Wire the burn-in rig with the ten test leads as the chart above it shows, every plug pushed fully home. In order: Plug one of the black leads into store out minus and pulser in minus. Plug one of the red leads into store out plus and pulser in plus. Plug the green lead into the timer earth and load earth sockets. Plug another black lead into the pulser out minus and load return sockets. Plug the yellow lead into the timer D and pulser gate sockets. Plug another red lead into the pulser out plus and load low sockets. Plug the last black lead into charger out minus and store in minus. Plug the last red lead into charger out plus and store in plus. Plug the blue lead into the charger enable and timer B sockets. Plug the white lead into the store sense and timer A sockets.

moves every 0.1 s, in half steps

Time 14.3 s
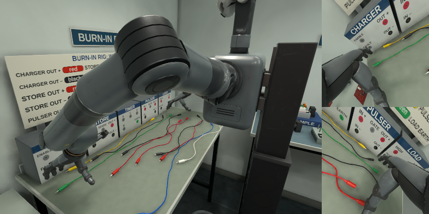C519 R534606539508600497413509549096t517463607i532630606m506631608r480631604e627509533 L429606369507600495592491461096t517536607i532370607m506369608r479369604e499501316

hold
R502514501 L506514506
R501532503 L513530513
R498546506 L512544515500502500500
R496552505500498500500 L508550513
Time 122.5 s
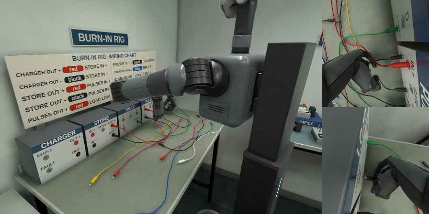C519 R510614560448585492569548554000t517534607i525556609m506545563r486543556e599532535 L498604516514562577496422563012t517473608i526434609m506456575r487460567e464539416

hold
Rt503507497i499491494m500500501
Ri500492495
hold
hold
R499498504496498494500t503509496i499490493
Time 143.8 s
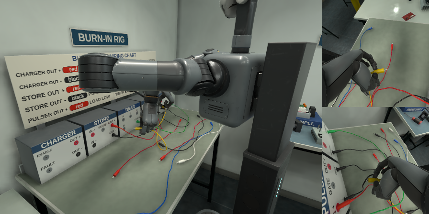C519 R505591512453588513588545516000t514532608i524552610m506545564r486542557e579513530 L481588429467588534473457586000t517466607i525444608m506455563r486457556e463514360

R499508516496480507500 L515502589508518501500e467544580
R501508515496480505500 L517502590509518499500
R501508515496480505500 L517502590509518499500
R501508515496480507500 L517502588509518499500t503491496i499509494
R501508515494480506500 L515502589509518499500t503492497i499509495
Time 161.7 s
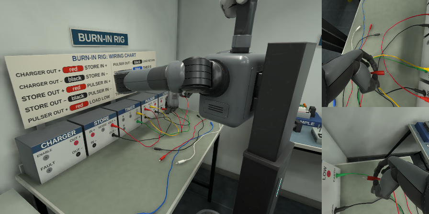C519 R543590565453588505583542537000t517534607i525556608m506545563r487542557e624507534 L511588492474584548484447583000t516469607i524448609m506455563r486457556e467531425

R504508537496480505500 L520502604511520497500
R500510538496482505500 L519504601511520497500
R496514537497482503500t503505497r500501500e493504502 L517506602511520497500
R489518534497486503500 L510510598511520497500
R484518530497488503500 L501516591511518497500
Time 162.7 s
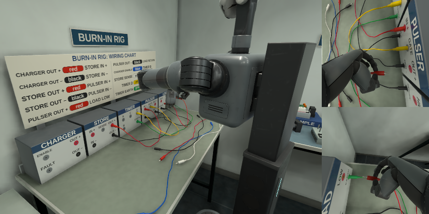C519 R537598580450586490572548551000t518534607i525556608m506545563r486543557e618513536 L513596536495577564505436577000t516469607i524448609m506455563r486457556e487533447

R494504504500500500500 L484514516503502499500
R495502503 L489508509t505485493i499515488
R496502501 L492504504t504490496i499512491r500500499
Lt503493498i499509494
hold
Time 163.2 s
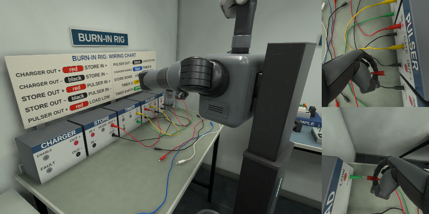C519 R536599580450586490572548551000t518534607i525556608m506545563r486543557e616514536 L511598538496576565505435576001t516469608i524448609m506455563r486457556e488534448

Lt503492497
Lr500500501
L498500499
hold
hold
hold
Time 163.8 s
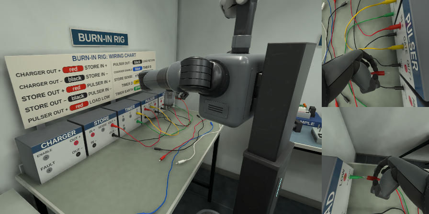C519 R536599580450586490572548551000t518534607i525556608m506545563r486543557e617514536 L511598538496576565505435576001t516470608i524448609m506455563r486457556e488534448

R490502505502498501500 L491504503502496501500
R477504511 L479508508504490501500
R465506516503496503500 L466512514504488499500
R458508520505496504500 L458512518504488499500
R462506519 L463508517
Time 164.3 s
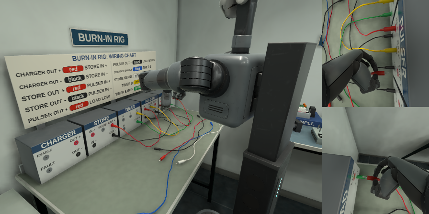C519 R529600584449585491570548554000t518534607i525556608m506545563r486543557e610517537 L504600541490574567499433574001t516470608i524448609m506455563r486457557e489534448

R475500513 L475502513502496501500
R487498508 L486498510
R494498504 L494498506
R497498503
R497500501 Lt503490496i499511492
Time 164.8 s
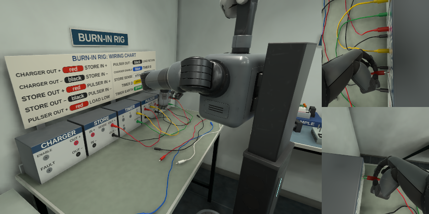C519 R525600586448585491570548554000t518534607i525556608m506545563r486543557e606518537 L501600544489573567498433574001t516470608i524448609m506455563r486457557e490534449

L496500501t504488495i499512490
R498500499 L494500500t504487494i499514489
Lt504485493i499515488
Lt505483493i499516487
Lt505483492i499517486
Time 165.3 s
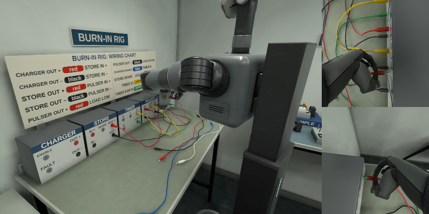C519 R525600586448585491570548554000t518534607i525556608m506545563r486543557e606518537 L500600544489573567498432574001t516469608i524448609m506455563r486457557e490534449

hold
hold
L501500496500502500500
L506500494499504502500
L504502495499506504500t504484493i499515488
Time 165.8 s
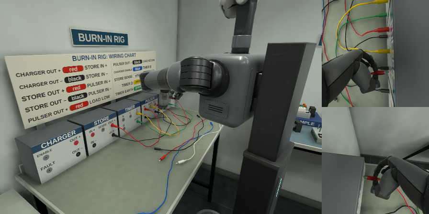C519 R525600586448585491570548554000t518534607i525556608m506545563r486543557e606518537 L501600543490573567500433574001t517469608i524449609m506455563r486457557e489534448

L497500501499506504500t504489496i499512491r500500499
R502500501 L494500504497504501500t503493497i499509493
L494500504
L495500503
Lt503490497i499511492r500500501
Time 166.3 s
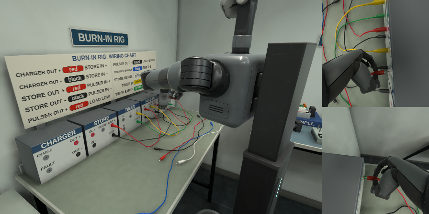C519 R525600586448585491570548554000t518534607i525556608m506545563r486543557e606518537 L500600544491574566503434575002t517470608i524448609m506455563r486457556e491534449

Lt503488496i499513491
Lt504487495i499514490
Lt504485494i499515488
R498500499 Lt504484493i499517487
L494500500t504483493i499517486
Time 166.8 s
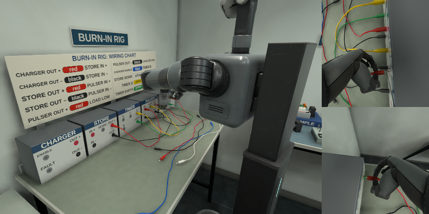C519 R525600586448585491570548554000t518534607i525556608m506545563r486543557e606518537 L500600544491574566503434575001t517469608i524448609m506455563r486457557e491534449

hold
L496500501
L501500498
L506498494499502502500
L504496493499508504500t504485493i499516487
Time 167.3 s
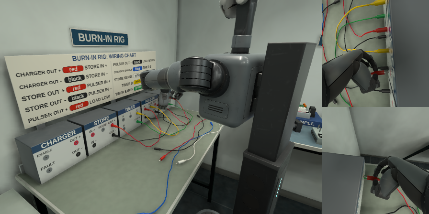C519 R525600586448585491570548554000t518534607i525556608m506545563r486543557e606518537 L501600543491574566505434575001t517469608i524448609m506455563r486457557e490534449

R502498501 L497494497499510504500t504490496i499513491r500500499
L493496502t503493498i499510493
L492498504
L495500503
L497500501t503492497
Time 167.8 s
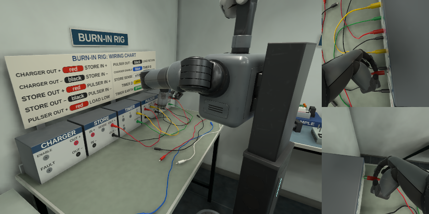C519 R525600587448585491570548554000t518534607i525556608m506545563r486543557e606518537 L500599543492574566508434575002t517470608i524448609m506455563r486457556e490533449

hold
hold
hold
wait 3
R496496505494498492500 L494498498496504492500
R495494509490498486500t501509496i499491495 L488494498494506487500t503489496i499512491r500500501
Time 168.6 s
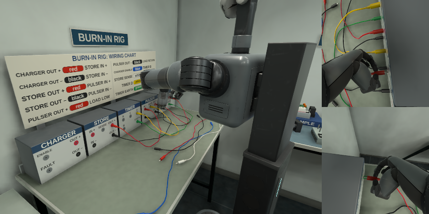C519 R525600587451586490571547553000t518534607i525556608m506545563r486543557e604519536 L500599543495575565508435576002t517470608i524448609m506455563r486457556e490533449

R489494509490502491500t502510496i499490494 L485496501496502488500
R484496505495506496500t503512495i499488493 L484500505501496492500t502484493i499514491
R484498505504508493500i499489493 L484502505508492490500t503482491i499516489
R484500505514508490500i499488493 L481500506516492484500t504480490i498518487
R480500502521506486500t505514494i499486491 L480500508525494481500t506478489i499520484
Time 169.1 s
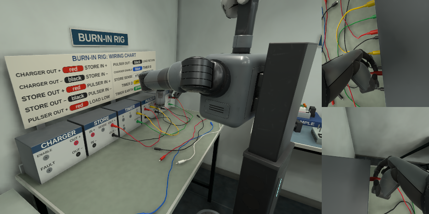C519 R524599589457590490576542549000t516535607i525556608m506545563r486543557e596519535 L498599544501574567500433574000t514468608i524448610m506455563r486457557e487535447

R478500501527504482500t506516492i499484489 L479504508530496478500t506476487i498522482
R481500500530502480500t506518490i499482487 L481502506532498481500t507476486i498524480
R481500500526500485500t506519489i498480485 L483502507526498485500t507476486
R482502503504500499500t507520489i499479484 L485506508505500497500t508476485i498525478
R484504505481500513500 L485508508486500510500
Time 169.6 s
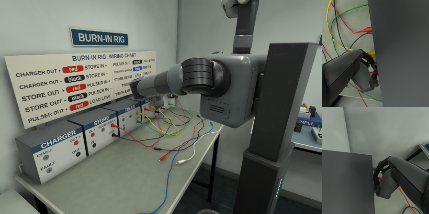C519 R523600589469594510582521553000t515537606i525556609m506545563r486543557e590517534 L497598545509560580487421560000t513466608i524447611m506455563r486457557e480540439

R487504508468498519500 L483508507475500517500
R486500510468498519500 L482504504471502518500
R484496510470498520500 L480502504471502518500
R482494509475498517500 L480500504476500515500
R481496506499498504500 L481500506497498503500
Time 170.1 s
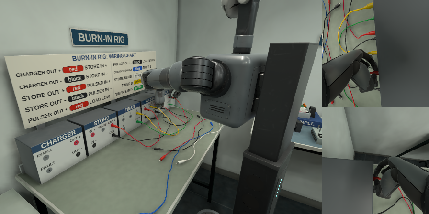C519 R522599589454588485576548544000t514537606i525556609m506545563r486543557e594522535 L496598545499578563498437578000t512466608i524447611m506455563r486457557e493533451

R478498503520500490500t507519488i499480485 L480504508520500490500
R475498504528500484500 L477504507528500484500
R475498504527498484500 L475504506528500486500
R479498508518498491500 L477504507518500491500
R479498508
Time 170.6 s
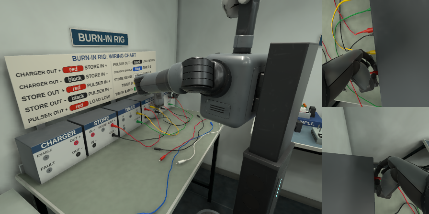C519 R522600589464593502581530551000t513538606i525556609m506545563r486543557e591519534 L497598545506565575491425566000t512465608i524447611m506455563r486457557e483538442

L475504506504500499500
hold
hold
R489500503t506514492i499484489 L487504502t509477486i498524479
R498500499t502505498i500494497 L498502499t507484491i499517485m500501503r500501502
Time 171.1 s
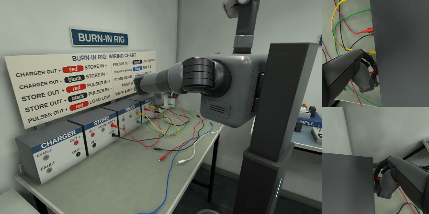C519 R522600589464593503581529551000t513538606i525556609m506545563r486543557e591518534 L497598545505565576490425565000t512465608i524447611m506455563r486457557e483538442

R501500498t500499500i500500501 L499500497t506497498i500500495m500502507r500503506
Rt500499500i500501500 L499500497t504507500i501488498m500500508r500501506
R498500499t500498500i500501500 L499502497t504510500i501486498m500499507r500502507
R503500499t500498499i500502499 L501502496t503510501i501487500m500500505r500501505
R506496496t501494501i501506500m500500502r500499501 L503498492t501505500i501489500
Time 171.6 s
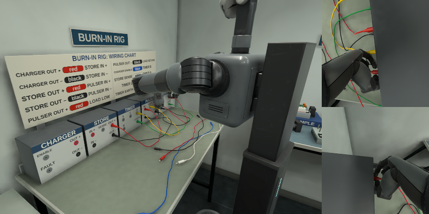C519 R522600589464593503580530552001t512535606i525559609m506545563r486543557e593517535 L497598546506564576490424564011t517474608i526436608m506456573r487460565e482538441

R509490492t503489502i501509500m500499505r500499505 L508494488t501501500i501492500m500500502
R523482487t504492502i501507500m500500506r500497506 L523486480501502503500t500499500
R537476477502496501500i500503500m500500506r500498507 L539478471501504504500
R548472470503494499500t502500500m500500506r500499505 L549474466501504504500i500499501
R551476468503494499500m500499505 L551476468501504504500
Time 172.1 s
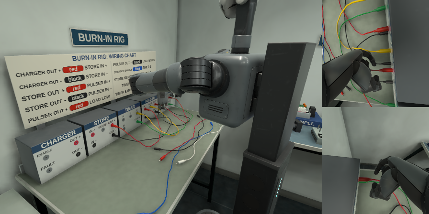C519 R529596586464593503579529554014t516526608i526567609m506545570r487540564e603512536 L503594541506564576493424564016t518474608i526428608m506456575r487460566e479536439

R542486476502494501500r500500502 L541484478501504504500i500504501
R528494484500494500500e535476497 L528490484501504504500i500504500
R513498492e513486498 L516496490i500504500e499504497
hold
hold
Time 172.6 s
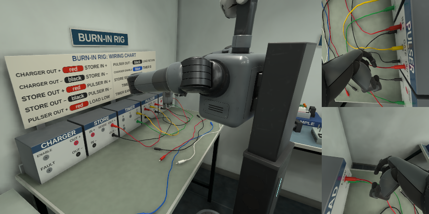C519 R537593581464593502577528558013t517526608i526567609m506544574r487540567e612508536 L511591536506564577498423564013t518474608i526433609m506456575r487460566e477536438

L500500500500500500500
R503500499
R506500496503502499500 L506500494497498503500
R509500490503504499500 L509500484492498504500
R514500484503508499500 L515500473487496506500
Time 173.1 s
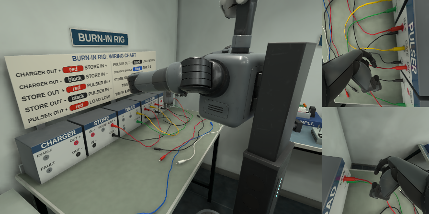C519 R538593580465593504578527557013t517526608i526567609m506544574r487540567e612507536 L512591535505566575499425566013t518474608i526433609m506456575r487460566e478535438

R521500475503510499500 L521502463484494510500
R528500467503512499500 L526504447480494510500
R533502463503516499500 L523504432477494511500
R535504459505518497500 L514504420477494511500
R535506457505518497500 L504506413477494511500
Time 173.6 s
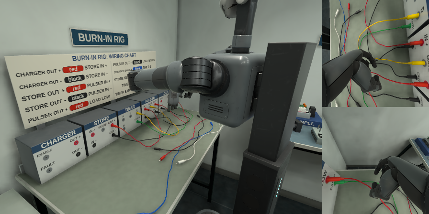C519 R546593571467594512585524547013t517526608i526567609m506544574r487540567e617505535 L517593518493578562502438578013t518474608i526433609m506456575r487460566e477532438

R535506457503518497500 L493508407478494510500
R535508457504520495500 L484508402480494508500
R535510457504520495500 L481508399483494507500
R535510457503518497500 L480508396483494507500
R535510457503518497500 L480508396483494507500
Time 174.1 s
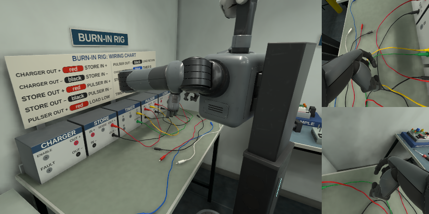C519 R555595561472594520592520533013t517526608i526567609m506544574r487540567e622505534 L513595494484586549502451587013t518474608i526433609m506456575r487460566e469531428

R537512459502518494500 L483508399481494506500
R536518461502516494500 L484512402481494506500
R533522463503516497500 L484518402480494508500e480492460
R531526464503516497500 L487524401479494508500e483484467
R530530466501516496500 L490530402479494506500e487494468
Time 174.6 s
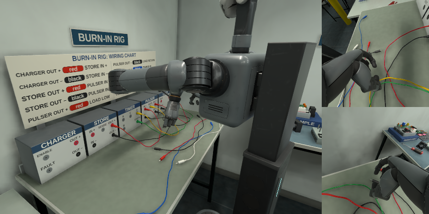C519 R566600549480594528597516517013t517526608i526567609m506544574r487540567e623507534 L508599462475592531500468595013t518474608i526433609m506456575r487460566e462529416

R528534467501514496500 L493534407479494506500
R525534470501512496500e489510503 L495536414480494508500e494504479
R521528475501510496500 L497534427483494507500e498496493
R517522480501510498500 L498528442484496503500e497496495
R513518485 L499520460489496503500e498506493
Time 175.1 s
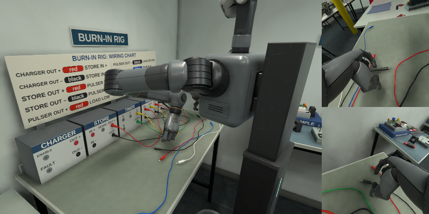C519 R572608542485594531599513506013t517526608i526567609m506544574r487540567e621510535 L506607441469594516497482598013t518474608i526433609m506456575r487460566e461529411

R509510492500504500500 L500512475493498502500
R503504497 L500504487
L499500496
hold
hold
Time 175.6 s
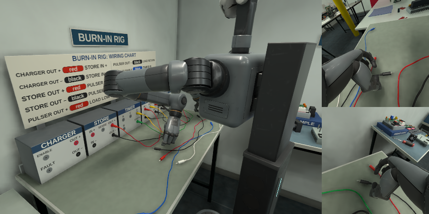C519 R573610540486594531599513504013t517526608i526567609m506544574r487540567e621511535 L506609436468594511496487599013t518474608i526433609m506456575r487460566e460530410

R498510506501502498500 L492510499500502500500
R496522513 L484522499500504500500
R492534516500502500500 L477534499500506500500
R492542518499504502500 L477542501500506500500
R496540513 L485540501500504500500
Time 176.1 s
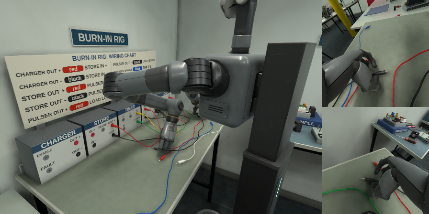C519 R572618544488594532599513501013t517526608i526567609m506544574r487540567e617515536 L501618436468594512500487599013t518474608i526433609m506456575r487460566e460532408

R498532506 L494534500
R499522502 L498524499
R500514500 L499514497
R500506500 L500508500
R498504499500500500500
